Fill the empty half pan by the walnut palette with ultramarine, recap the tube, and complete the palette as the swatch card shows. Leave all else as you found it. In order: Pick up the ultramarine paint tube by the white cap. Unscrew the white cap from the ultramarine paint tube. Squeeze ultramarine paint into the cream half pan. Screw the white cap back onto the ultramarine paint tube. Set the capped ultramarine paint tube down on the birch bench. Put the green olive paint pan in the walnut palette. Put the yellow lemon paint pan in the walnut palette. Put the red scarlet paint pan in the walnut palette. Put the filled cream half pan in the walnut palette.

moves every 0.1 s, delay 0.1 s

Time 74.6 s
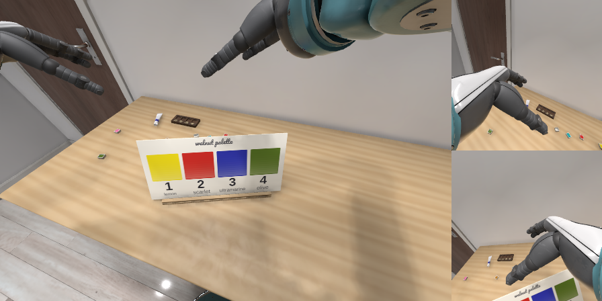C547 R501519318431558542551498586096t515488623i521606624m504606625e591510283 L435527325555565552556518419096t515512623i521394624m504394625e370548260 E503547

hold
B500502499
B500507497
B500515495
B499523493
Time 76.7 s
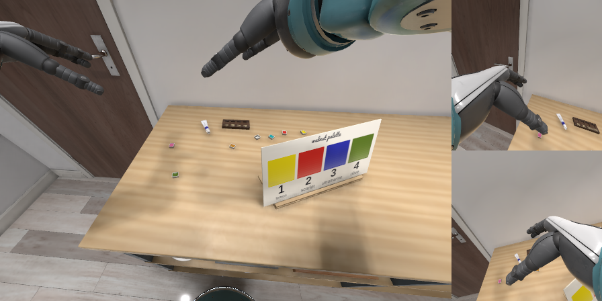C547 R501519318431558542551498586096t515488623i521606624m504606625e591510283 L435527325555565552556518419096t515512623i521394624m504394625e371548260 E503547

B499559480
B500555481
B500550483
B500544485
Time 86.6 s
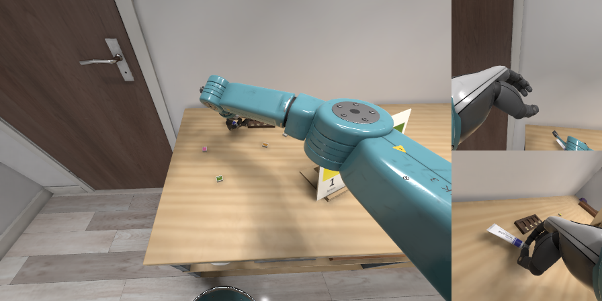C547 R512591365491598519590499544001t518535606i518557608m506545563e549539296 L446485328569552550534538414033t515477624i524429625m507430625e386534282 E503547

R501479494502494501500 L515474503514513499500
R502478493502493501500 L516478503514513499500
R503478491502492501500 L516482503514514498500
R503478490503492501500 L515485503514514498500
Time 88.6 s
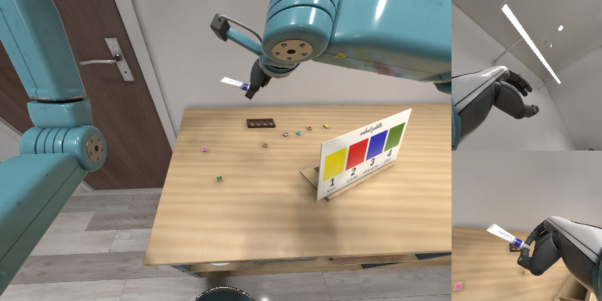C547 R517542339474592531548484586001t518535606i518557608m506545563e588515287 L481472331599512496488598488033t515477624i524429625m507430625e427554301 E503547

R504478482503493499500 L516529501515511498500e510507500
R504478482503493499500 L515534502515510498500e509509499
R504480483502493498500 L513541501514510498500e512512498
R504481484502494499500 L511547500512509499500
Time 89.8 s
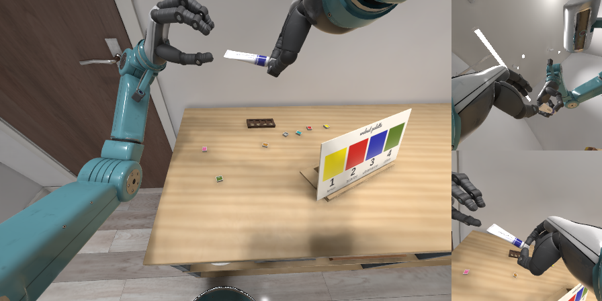C547 R521524323472590534530475592001t518535606i518557608m506545563e597508279 L490517330596512473495596527033t515477624i524429625m507430625e437573296 E503547

L500500500
hold
hold
hold
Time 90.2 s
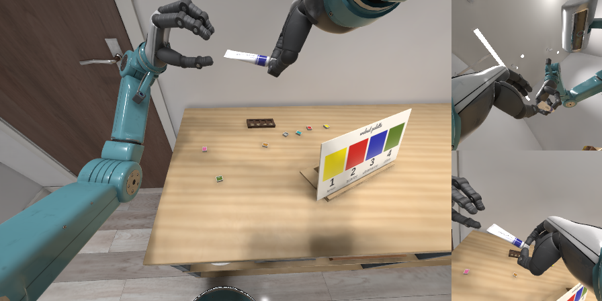C547 R520524323472590533530475592001t518535606i518557608m506545563e597508279 L490518331595513473495596527033t515477624i524429625m507430625e436573296 E503547

hold
L504500499499500500500t500495500i500505500m500505500
L508501498498499499500i500509500
L514503497497499499500t500495500i500504500m500505500e503508497
L517503496497499500500t500495500i500505500m500505500
L516503496498500500500t500496500m500504500
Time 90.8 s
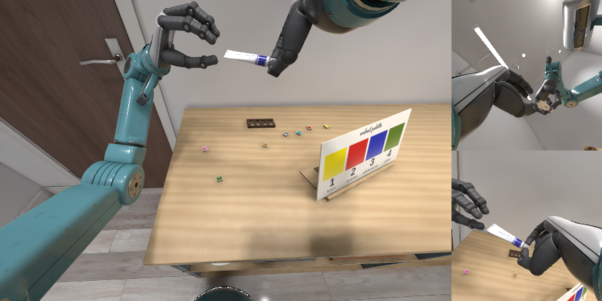C547 R520524323472590533530475592001t518535606i518557608m506545563e597508279 L495518329596511474495597524022t515472624i524436625m507435625e438576294 E503547

L514501496t500497499m500501499
L510501498t501489497i499506498m499505498
L505501499t500496500i500504500m500505500
Li500504500m500503501
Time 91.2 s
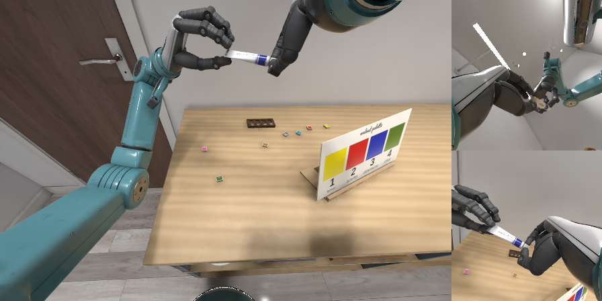C547 R520524323472590533530475592001t518535606i518557608m506545563e597508279 L499519328596511473495597523014t516467624i523439625m506438624e440577294 E503547

Lt499501501m500502501
Lt499498500i500504500m500504500
Lt500496500i500504500m500505500
Li500504500m500505500
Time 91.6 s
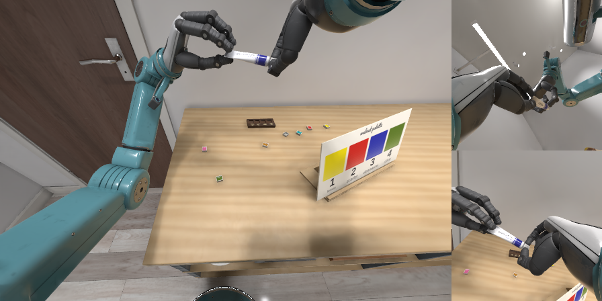C547 R520524323472590533530475592001t518535606i518557608m506545563e597508279 L500519328596511473495597523005t515464624i523444625m506444625e440577294 E503547

Rt502515492i504484489 Lt500496500i500504500m500505500
Lt500498500i500504500
L500500500495499501500t501491497i499503498m500503498
L500500500484498504500t502482492i498507496m499507495
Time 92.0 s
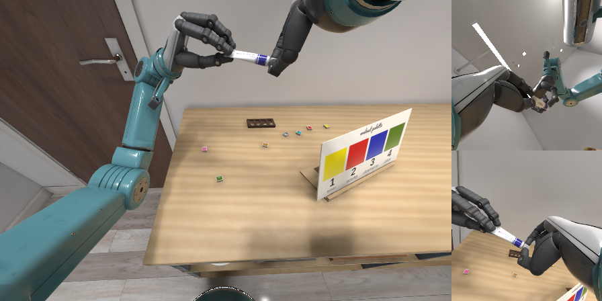C547 R520524323472590533530475592001t518535606i518557608m506545563e597508279 L500519328596511473495597522000t515462625i524448626m506448626e440577293 E503547

L500500500476497506500t503475488i497509495m499510493e476515490
L500499500473497507500
L499500500472497507500t504478490i498509496m499513493
L500500500472497507500
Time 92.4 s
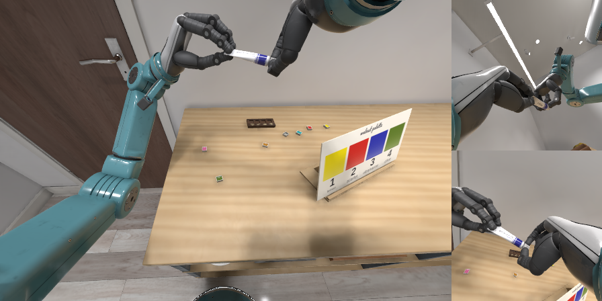C547 R520524323472590533529475592001t518535606i518557608m506545563e597508279 L500519328596511474485598488000t514459623i522449624m508446625e430583289 E503547

L500500500470497508500
L500500500465496509500i499507497m495514492
L500500499461495511500
L500500499461496510500
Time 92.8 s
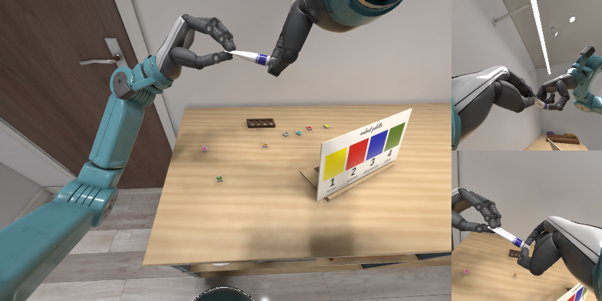C547 R520524323472590533530475592001t518535606i518557608m506545563e597508279 L500519328596511473477584450000t514459623i523450624m508446625e418582287 E503547

L500500499463496509500i497510496m504510495
L500500499464496509500
L500500499464496510500
L499500500463496510500e479448498
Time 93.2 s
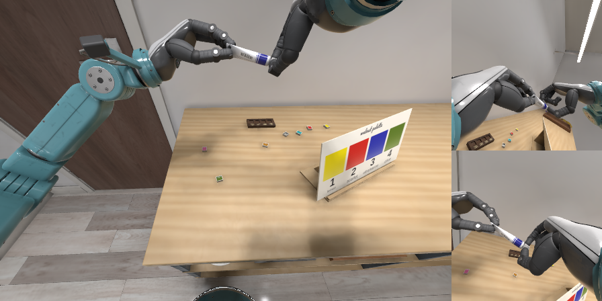C547 R521524323472590533530475592001t518535606i518557608m506545563e597508279 L500519328596511473471542414000t516459623i523448625m506448624e396562286 E503547

L500500501461495510500
L500499501456495512500
L501500501451495514500
L501499500448494514500
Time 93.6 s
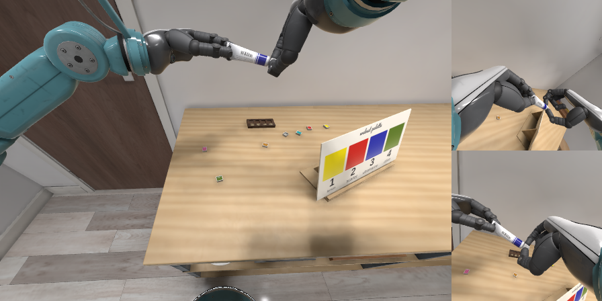C547 R520524323472590534530475592001t518535606i518557608m506545563e597508279 L500519328596510473477474406000t517459623i523448625m508448624e392541288 E503547

L500499499448494514500e519466513
L500499499448494514500
L501499500448495514500
L501499500448495514500
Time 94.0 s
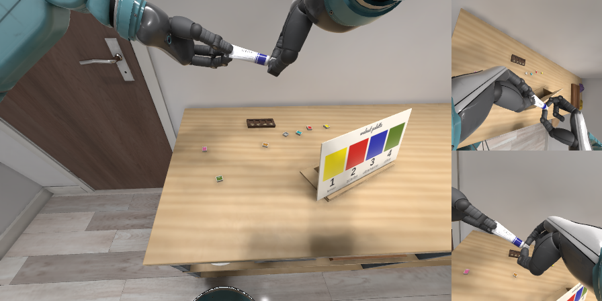C547 R520524323472590533530475592001t518535606i518557608m506545563e597508279 L500519328596510474496413451000t516459623i523448625m508448624e402528293 E503547

L501499499453495513500
L501499499472497508500t501478490m497511494
hold
L500500501499500500500
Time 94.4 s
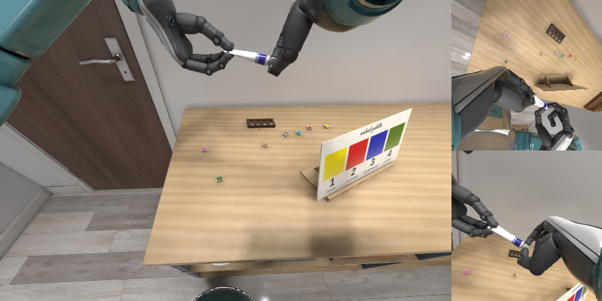C547 R521524323472590533530475592001t518535606i518557608m506545563e597508279 L500519328596511474512401502000t516459623i523448625m507448624e411523297 E503547

hold
hold
L501500500
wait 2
L502500500
